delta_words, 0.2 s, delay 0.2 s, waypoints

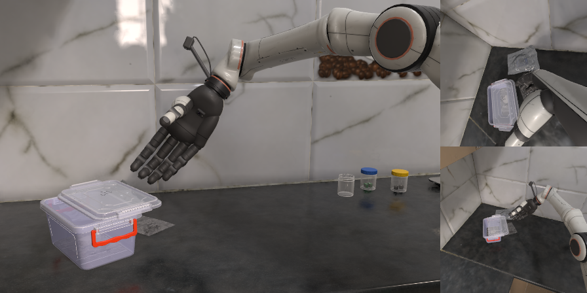R -147 205 928, -48 38 -79, -42 69 59, 136, tips 21 -25 170, 30 158 171, 6 158 172, -18 159 167, -38 149 145. Camera 395, 0 22 98, 100 0 0

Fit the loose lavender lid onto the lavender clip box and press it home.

R left 8 up 2 near 10 tipaway 17 ccw 17 tipleft 8 close 1t500499499i500501500m500501500r500500500l498508494
